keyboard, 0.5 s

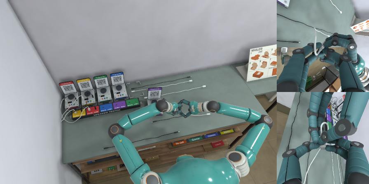R 262 1145 700, -79 55 27, -19 -64 75, 12, tips 0 -16 129, 12 13 131, -12 13 130. L 259 1131 683, 57 75 34, 66 -66 35, 0, tips 0 6 144, 12 -11 147, -12 0 143. Base. Camera 1388, -1 80 59, 100 1 0

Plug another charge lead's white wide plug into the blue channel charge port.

R> z7 thumb 0 -8 2 index 0 7 2 middle 0 7 1 L> thumb 0 -3 -2 index 0 5 -3 middle 0 4 -1
